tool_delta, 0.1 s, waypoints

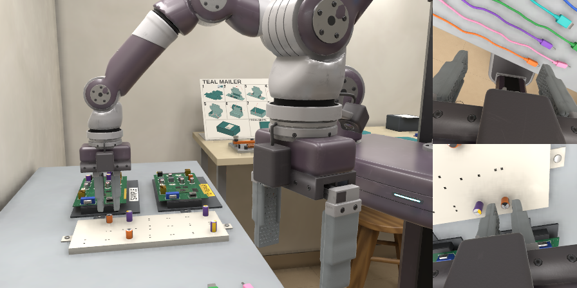R -218 279 792, 0 100 0, -98 0 -20, 20. L 83 187 385, 0 100 0, -48 0 88, 94. Base. Camera 319, 0 19 98, 100 0 0

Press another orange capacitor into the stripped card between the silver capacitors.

R500500508499500501500 L500500500500500500500 B500500500
